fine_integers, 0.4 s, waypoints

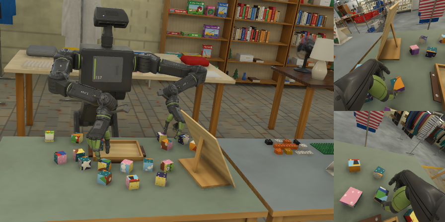R 691 -95 71, 13 15 -98, 78 -62 1, 34, tips 15 13 124, 15 80 125, 6 43 74, -9 40 66, -21 39 59. L 510 257 73, 21 -34 -92, -84 -54 1, 34, tips 15 -13 125, 15 -80 126, 6 -44 74, -10 -40 66, -21 -39 59. Base. Camera 2011 -310 742, -89 32 -33, 30 95 11
69106,-9488,7141,-27451,-13244,-2882,3350,1484,1331,12410,1481,8021,12549,642,4342,7383,-950,3979,6621,-2137,3902,5917,51021,25735,7252,25408,-13782,5302,3364,1469,-1337,12466,1481,-8027,12551,625,-4374,7430,-957,-4011,6608,-2114,-3907,5945,0,0,0

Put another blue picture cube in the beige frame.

69422,-9099,4752,-27522,-13124,-2871,2582,1484,1831,12410,1481,7521,12549,644,4347,7377,-954,4023,6583,-2120,3902,5920,51039,25746,7232,25413,-13781,5295,3371,1481,-1260,12467,1483,-8043,12552,628,-4379,7378,-961,-4048,6534,-2094,-3900,5947,1,1,0
